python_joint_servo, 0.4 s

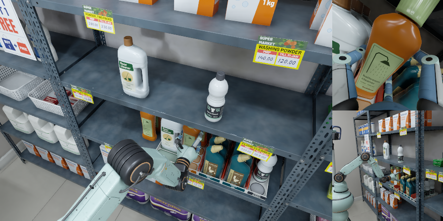R joints 24 45 106 -28 -69 104, 686 -191 199, 100 4 1, 4 -100 -2, 87, tips 0 -56 148, 40 28 147, -42 28 147. Torso joints 313. Base. Camera -40 -375 1071, 66 30 -69, 41 -91 0
arm.servo_j([0.420, 0.790, 1.845, -0.494, -1.211, 1.816])
arm.gripper.move(0.087)
arm.move_thumb(0.000, -0.056, 0.148)
arm.move_index(0.040, 0.028, 0.147)
arm.move_middle(-0.042, 0.028, 0.147)
torso.move(0.313)
base.move(0.000, 0.000, 0.000)

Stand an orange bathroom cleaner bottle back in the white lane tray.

arm.servo_j([0.411, 0.923, 1.644, -0.499, -1.156, 1.849])
arm.gripper.move(0.073)
arm.move_thumb(0.000, -0.034, 0.143)
arm.move_index(0.048, 0.016, 0.145)
arm.move_middle(-0.033, 0.012, 0.145)
